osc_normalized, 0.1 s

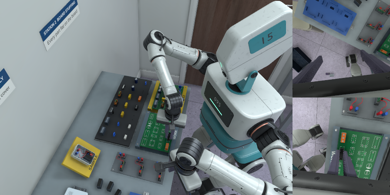R 337 -40 36, 0 0 -100, 82 -57 0, 12. L 436 251 190, 0 0 -100, 0 -100 0, 128. Base. Camera 659 508 1040, -23 -62 -75, -94 34 0

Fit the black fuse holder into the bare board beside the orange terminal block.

[0.003, -0.001, -0.010, 0.000, 0.000, 0.000, 0.86, 0.000, 0.000, 0.000, 0.000, 0.000, 0.000, -1.00, 0.000, 0.000, 0.000]
